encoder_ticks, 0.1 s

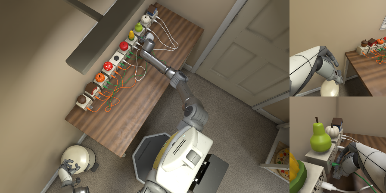R joints 26 41 -7 59 1 -59 108, 698 -700 30, 53 -2 -85, -4 -100 0, 0, tips 18 40 122, 21 61 123, 7 49 68, -11 47 60. L joints 0 69 -1 132 69 -55 53, 519 336 203, 0 -54 -84, -100 0 0, 5, tips 17 -36 122, 18 -66 124, 7 -47 80, -11 -44 72. Torso joints 768. Base. Camera 245 128 1513, 11 -27 -96, -84 -54 6
2342,2517,1967,2723,2063,1373,3279,0,18,40,122,21,61,123,7,49,68,-11,47,60,2045,2828,2035,3551,2830,1418,2646,5,17,-36,122,18,-66,124,7,-47,80,-11,-44,72,768,0,0,2048

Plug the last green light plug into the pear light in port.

2351,2515,1963,2710,2062,1379,3279,0,21,63,111,23,40,110,7,49,68,-11,47,60,2047,2828,2033,3549,2830,1418,2646,4,18,-36,122,19,-66,124,7,-47,80,-11,-44,71,768,0,0,2048
